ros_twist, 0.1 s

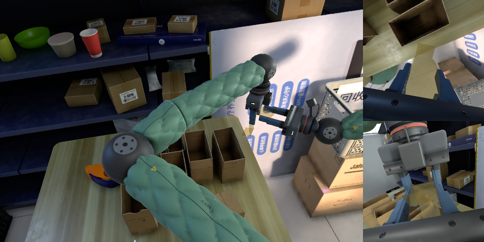R 734 353 340, 35 94 0, 94 -35 0, 48. L 746 384 312, 0 -1 -100, 93 -36 0, 48. Camera 25 492 979, 70 17 -69, 15 -99 -9

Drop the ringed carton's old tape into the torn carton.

right_twist: {linear: {x: 0.000, y: 0.000, z: 0.000}, angular: {x: 0.00, y: 0.00, z: 0.00}}
right_gripper: {position: 0.062}
left_twist: {linear: {x: 0.000, y: 0.000, z: 0.000}, angular: {x: 0.00, y: 0.00, z: 0.00}}
left_gripper: {position: 0.038}
